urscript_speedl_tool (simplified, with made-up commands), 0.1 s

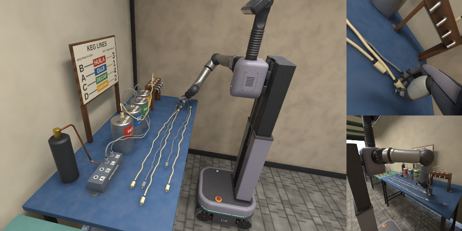R 104 705 1449, 2 100 9, -90 -2 43, 10, tips 12 27 104, 20 50 105, 4 50 105, -8 36 47. Base. Camera 726, 3 48 88, 100 -5 0

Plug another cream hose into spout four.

speedl(in_tool([-0.001, 0.001, 0.008, 0.00, 0.00, 0.00]), a=5)
rq_move(255)
set_thumb([0.000, 0.000, 0.000])
set_index([0.000, 0.000, 0.000])
set_middle([0.000, 0.000, 0.000])
set_ring([0.000, 0.000, 0.000])
set_base([0.000, 0.000, 0.00])
